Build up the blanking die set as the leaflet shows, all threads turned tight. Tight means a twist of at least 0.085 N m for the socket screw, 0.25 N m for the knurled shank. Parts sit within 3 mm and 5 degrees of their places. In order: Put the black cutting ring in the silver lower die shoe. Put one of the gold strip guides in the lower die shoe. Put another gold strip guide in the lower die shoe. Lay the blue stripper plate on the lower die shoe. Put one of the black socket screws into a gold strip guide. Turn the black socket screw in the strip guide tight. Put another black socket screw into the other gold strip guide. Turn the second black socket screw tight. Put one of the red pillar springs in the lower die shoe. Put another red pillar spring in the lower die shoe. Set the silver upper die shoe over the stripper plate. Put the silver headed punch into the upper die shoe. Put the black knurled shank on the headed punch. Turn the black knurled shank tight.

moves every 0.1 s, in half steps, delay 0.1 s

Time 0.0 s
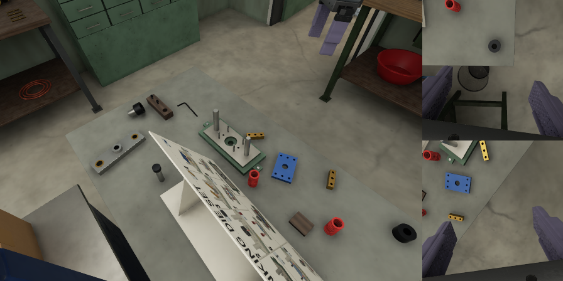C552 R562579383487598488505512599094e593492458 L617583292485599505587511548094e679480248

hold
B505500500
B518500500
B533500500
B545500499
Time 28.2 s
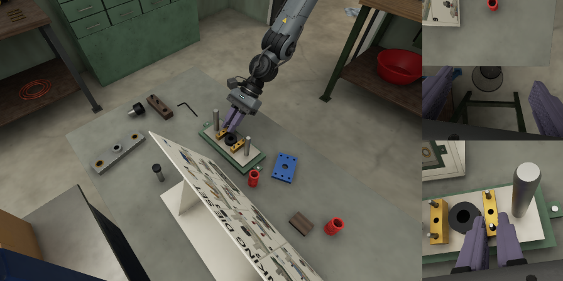C552 R506647374449574456434500576015e574529423 L594583273485599505587511548094e656480229

hold
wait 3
R505478507
R511456516500502500500
R509448542500514498500
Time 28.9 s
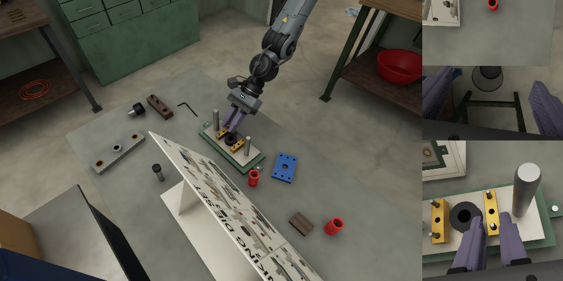C552 R507645374449574456434500576020e573527424 L594583273485599505587511548094e656480229

R507454564500526498500
R502466582500532498500
R497480591500536498500
R494490592502536500500
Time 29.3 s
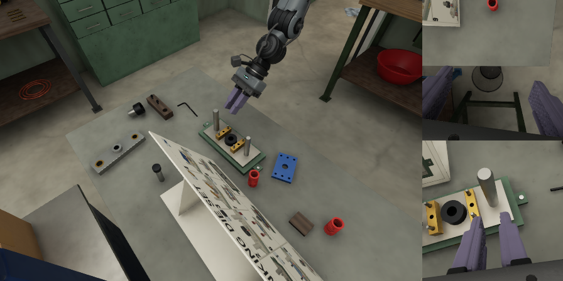C552 R508635388443575466448500586020e574516435 L594583273485599505587511548094e656480229

R492494594502536502500
R492494596499538504500
R492494596499538504500
R492494594499536504500
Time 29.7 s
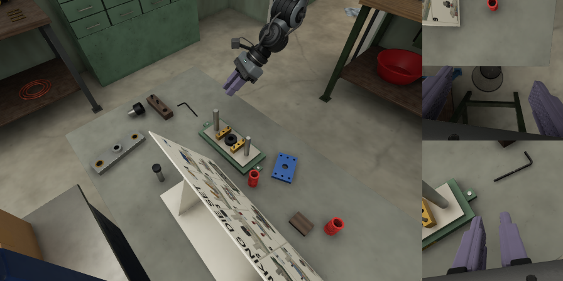C552 R507633408435574483474499597020e576512439 L594583273485599505587511548094e656480229

R493494588499534506500
R494496572499528506500
R497496554499520506500
R497498528500510502500
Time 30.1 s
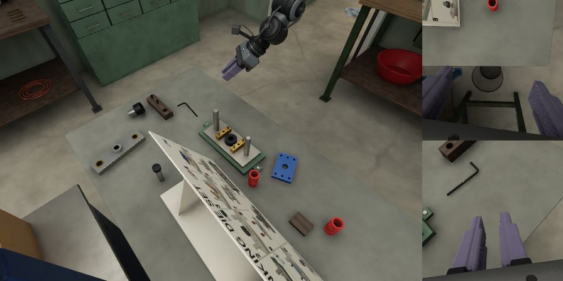C552 R505632427430572500499500600020e578510441 L594583273485599505587511548094e656480229

hold
hold
hold
hold
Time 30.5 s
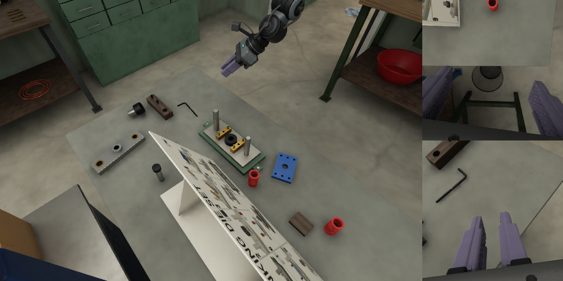C552 R505632431430571503504500600020e578510442 L594583273485599505587511548094e656480229

B499495506
B497487516
B495477527
B494468538
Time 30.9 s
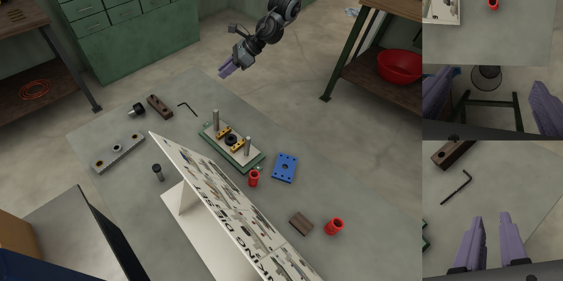C552 R501632428430571500500500600020e575510442 L595583273485599504586511551094e658480230

R500498502 B493460548
B492453557
B491447564
B491443569
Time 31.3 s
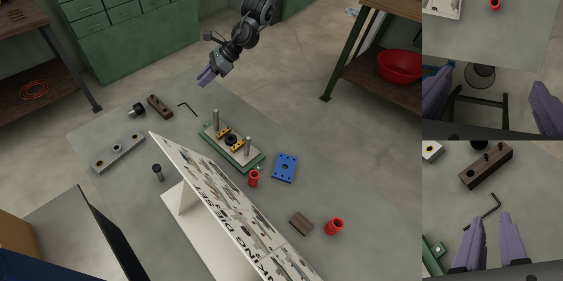C552 R480632415430571489485500599020e553510440 L597583277484599502577511563094e665480243

B491439573
B490437576
B490436577
B491437577
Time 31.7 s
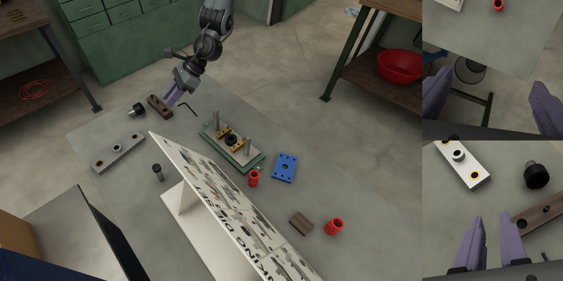C552 R454632391434571474463500593020e520510431 L599583282484599498560511579094e673480264

B491439574
B491443569
B492448563
B493454556
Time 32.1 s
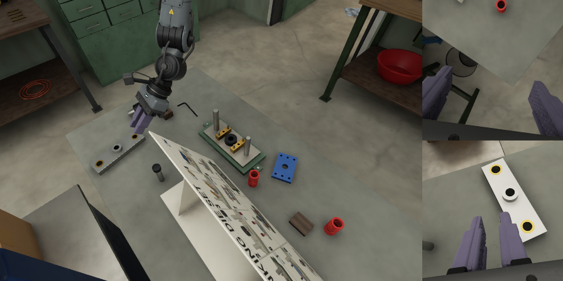C552 R434632361442571460443500582020e489510415 L600583287485599495542511590094e676480286

B493461547
B494469537
B496478527
B497488516
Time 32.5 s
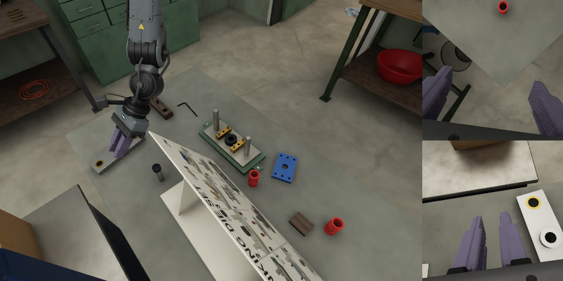C552 R425632341448571453433500574020e471510401 L599583291486599493529511595094e675480301

hold
hold
R500500500
hold
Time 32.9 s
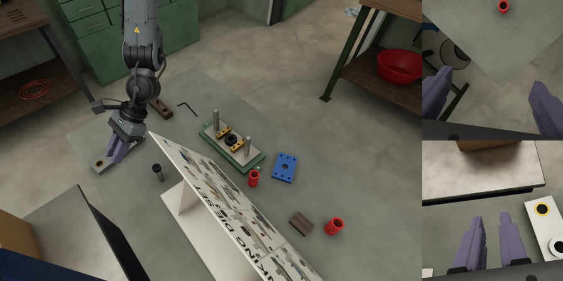C552 R425632338449571452431500573020e468510398 L600583291486599492527511596094e675480304

hold
hold
R507478505
R514456513
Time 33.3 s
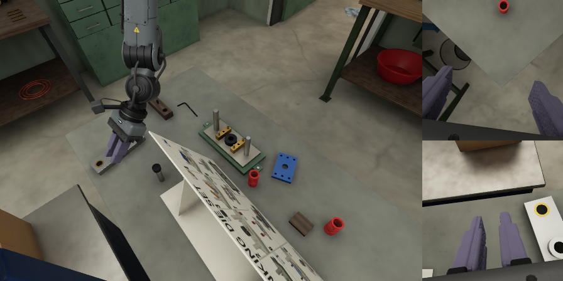C552 R425631339449571452431500573020e468510398 L600583291486599492527511596094e675480304

R519434520
R528422523
R538414525
R547414524504498499540
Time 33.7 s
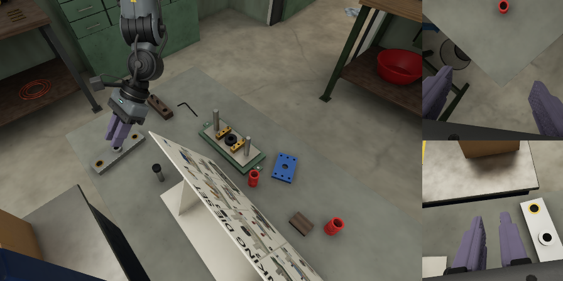C552 R430616343448571452432500573020e465496401 L600583291486599492527511596094e675480304

R557418524509496495540
R567424522514494492540
R580436518516492491540
R589448515516492491540
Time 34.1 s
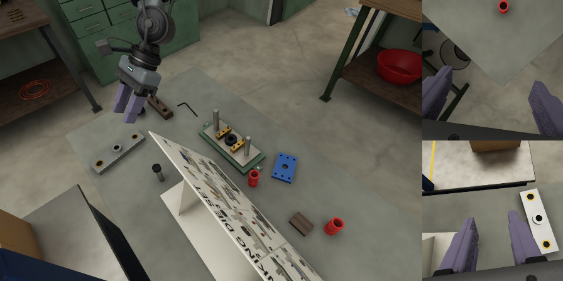C552 R444598348453576456429497570046e465475405 L600583291486599492527511596094e675480304

R597462513516494491531
R602474507516494491500
R605490504516492489500
R608500500516492489500
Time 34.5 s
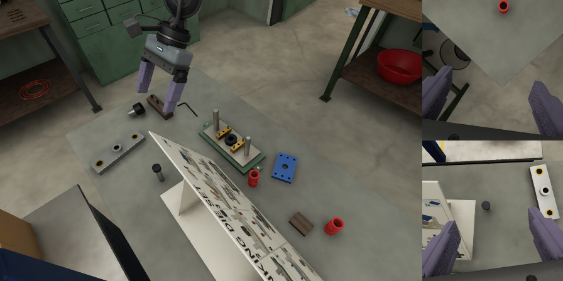C552 R466590350461584463425494566084e467463407 L600583291486599492527511596094e675480304

R608510496516492491500
R607520494516492491500
R605528494516492489500
R603532493516492489500
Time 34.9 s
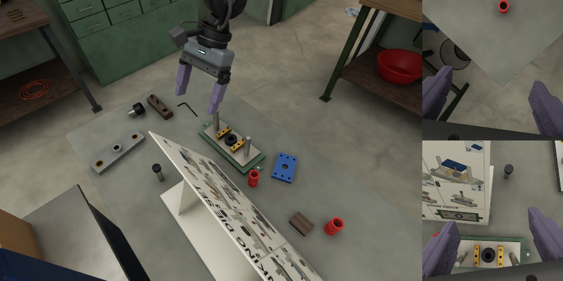C552 R489593349470591471421493561084e465472404 L600583291486599492527511596094e675480304

R601534491516492491500
R599540491514492490500
R597544488514492488500
R595546488516492489500e533616439
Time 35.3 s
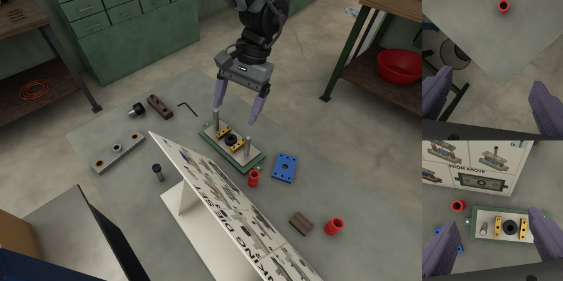C552 R511601347479596479417493555084e465497397 L600582291486599492527511596094e675480304

R593550488514490490500
R589554489514490490500
R587562493514492488500
R581570490514492488500
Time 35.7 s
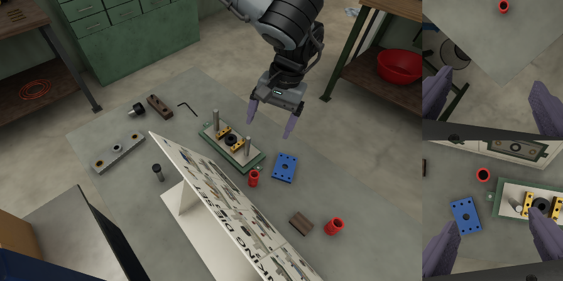C552 R532613344488599489413495548084e474521384 L600583291486599492527511596094e675480304

R568580493514490488500
R558586496512490488500
R539586497508494489500
R525582498505496493500
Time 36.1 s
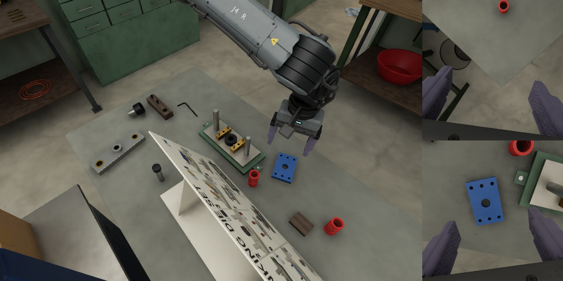C552 R546631342498600498409499542084e485535378 L600583291486599492527511596094e675480304

R510564500503498496500
R504544499
R498522500
R498506500
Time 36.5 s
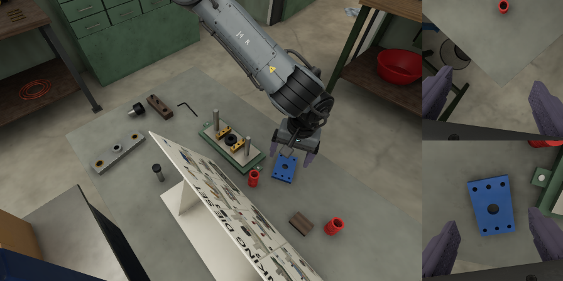C552 R549643342500600500409500541084e490541378 L600583291486599492527511596094e675480304

hold
hold
R500516500
R500534502
R502546502
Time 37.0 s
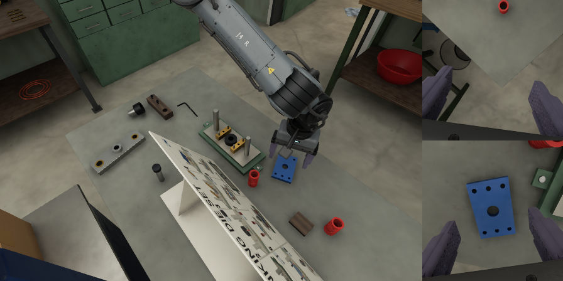C552 R548645342500600500409500541084e490541379 L600582291486599492527511596094e675480304

R502548502
R502538500
R500524500
R500512500
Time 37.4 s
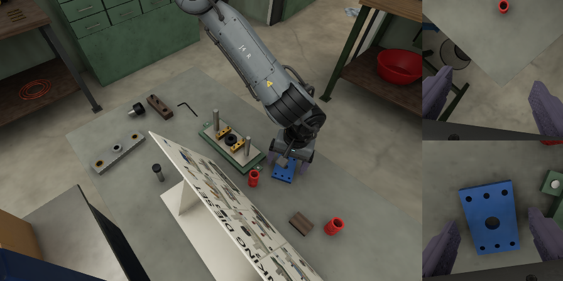C552 R549654342500600500409500541084e493545379 L600583291486599492527511596094e675480304

hold
hold
R498498500500500500460
R498498500500500500460
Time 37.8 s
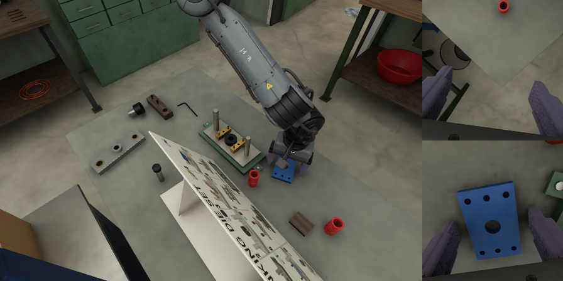C552 R549656343500600500409500541084e494545379 L600583291486599492527511596094e675480304

R500500498500500500460
R500500498500500500460
R500500500500500500460
R500500500500500500490
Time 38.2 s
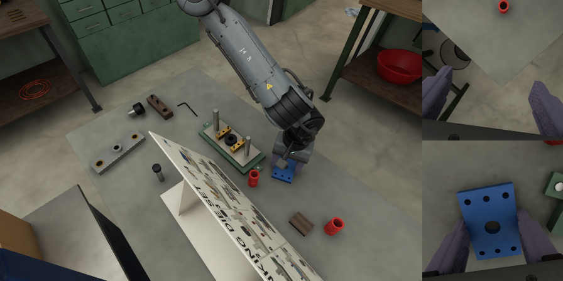C552 R549656342500600500409500541058e494545378 L600583291486599492527511596094e675480304

R500500500500500500490
R500500500500500500490
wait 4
R500480500
R498456502500498500500
R491430505500484500500
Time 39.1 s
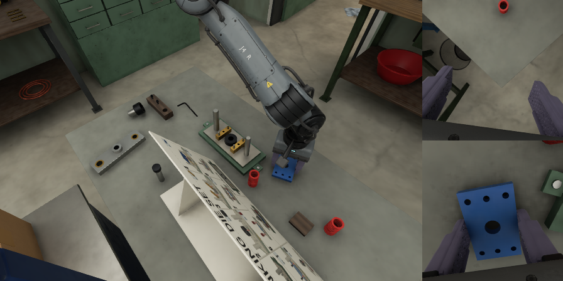C552 R549653343500600500409500541058e493545379 L600583291486599492527511596094e675480304

R485414514500470500500
R473408526500456500500
R459410540500444500500
R444422553500442500500
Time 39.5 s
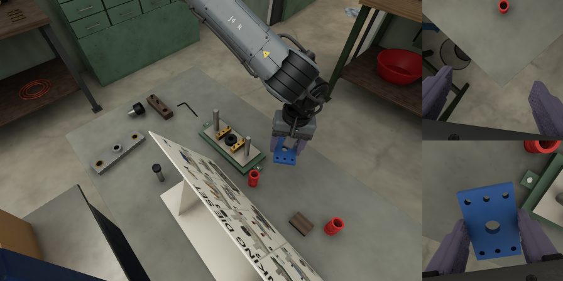C552 R544635347500600500401500515058e484536380 L600582291486599492527511596094e675480304

R437436562502442500500
R431454569502440500500
R429470573500440500500
R429502571500442500500
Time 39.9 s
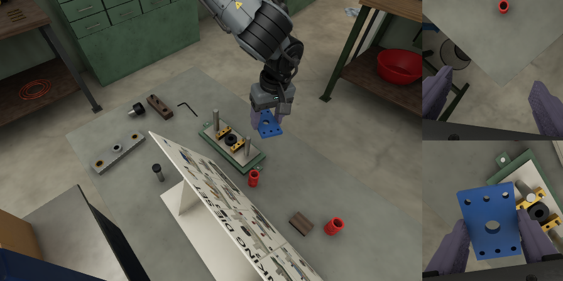C552 R530622361500600500405500470058e472517389 L600582291486599492527511596094e675480304

R437536562500444500500
R456560541500456500500
R478568523500472500500
R495556507500488500500
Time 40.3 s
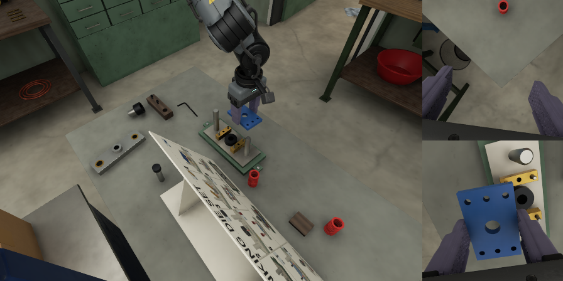C552 R518631373500600500422500438058e467507397 L600583291486599493527511596094e675480304

R500536502500496500500
R498516500
hold
hold
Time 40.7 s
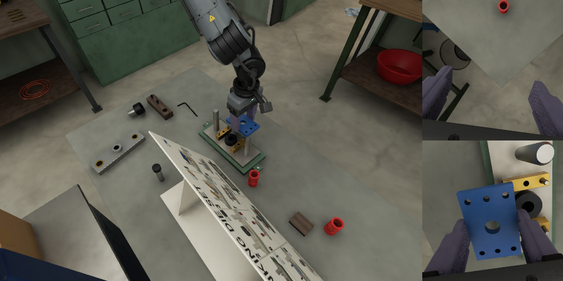C552 R518639373500600500424500435058e469513397 L600583291486599492527511596094e675480304

hold
R486498487
R470500476
R459502467
R459502467
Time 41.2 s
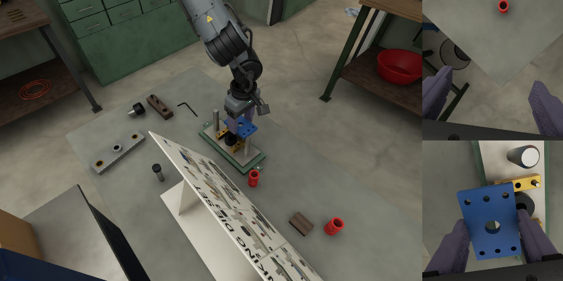C552 R515639371500600500424500435058e469512396 L600583291486599492527511596094e675480304

R472506475
R484510487
hold
R498500498
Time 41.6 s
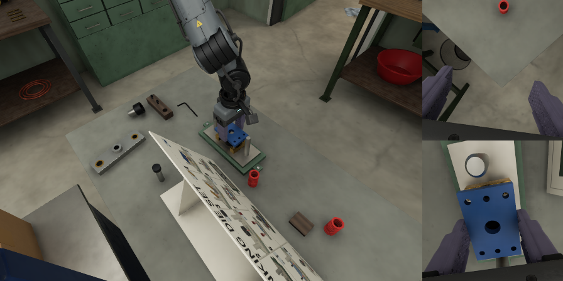C552 R509641365500600500424500435058e469512395 L600583291486599492527511596094e675480304

hold
hold
R500504502
R500510502
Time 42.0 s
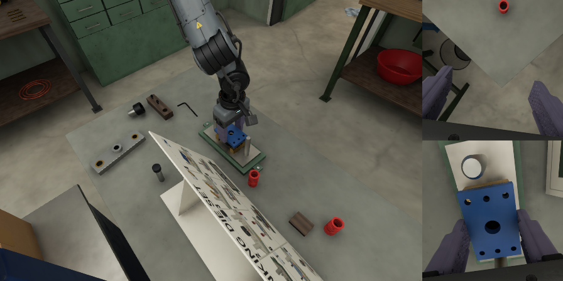C552 R508641365500600500424500435058e469512395 L600583291486599492527511596094e675480304

R500508502
hold
hold
R500504500
R500512500
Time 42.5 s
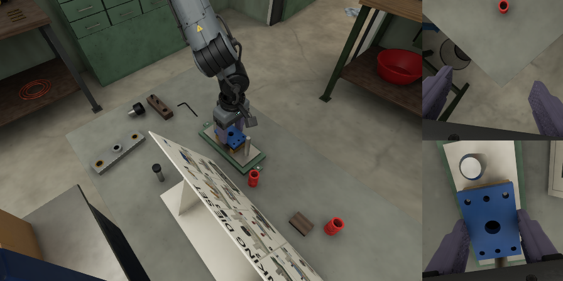C552 R508643365500600500424500435058e470514395 L600583291486599492527511596094e675480304

R500512500
R498506500
hold
hold
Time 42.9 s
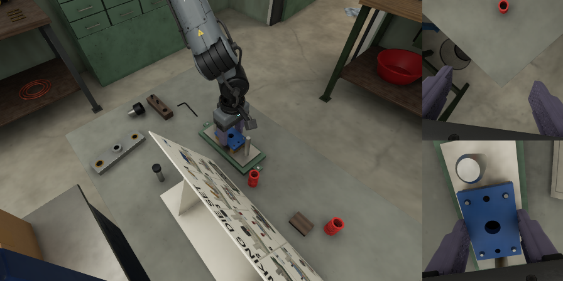C552 R508645365500600500424500435058e470515395 L600583291486599492527511596094e675480304

R500502500500500500510
R500502500500500500506
hold
hold
hold
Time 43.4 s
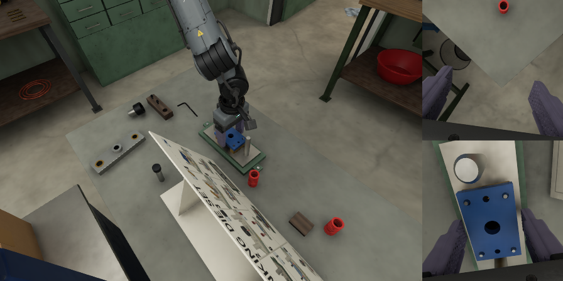C552 R508645365500600500424500435067e470516395 L600583291486599492527511596094e675480304

hold
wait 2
R500476500
R500452502
R496432501
